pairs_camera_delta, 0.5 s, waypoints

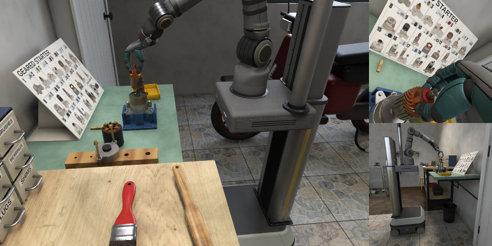R -177 -194 944, -1 85 53, -91 -23 34, 21, tips 13 23 104, 20 57 106, 5 56 105. Base. Camera 1379, 0 -85 -53

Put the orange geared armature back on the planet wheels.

position x=+0 y=+7 z=+5 rotation rx=+0.0 ry=+0.3 rz=-0.6 grip=-15 thumb thumb_x=+4 thumb_y=+31 thumb_z=-14 index index_x=-2 index_y=-18 index_z=-6 middle middle_x=+0 middle_y=-14 middle_z=-6 | base forward=+0 left=+0 turn_left=+0.0
